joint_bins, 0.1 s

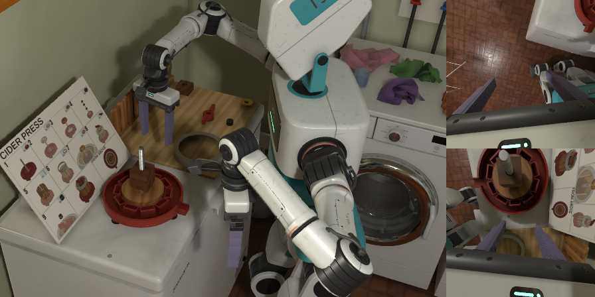R joints 106 37 -96 101 -78 91 9, 455 -150 172, 1 1 -100, 82 -57 1, 74. L joints 153 82 -117 130 -60 111 -128, 270 340 259, 0 0 -100, 0 -100 0, 128. Torso joints 378. Base. Camera 377 1271 1243, -6 -78 -62, -100 5 5

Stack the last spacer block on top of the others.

130 142 123 135 127 127 136 147 128 128 128 128 128 128 128 255 128 128 128 128
